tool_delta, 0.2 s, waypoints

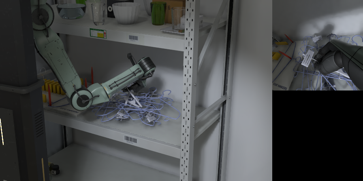R -66 748 2073, -72 64 25, 52 26 81, 0, tips 20 53 146, 31 63 150, 6 60 148, -14 51 68. Base. Camera 901, 0 35 94, 100 1 0

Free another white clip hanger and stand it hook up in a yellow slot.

R500500500t499495501i500501501m500503502r500500499 B500500500
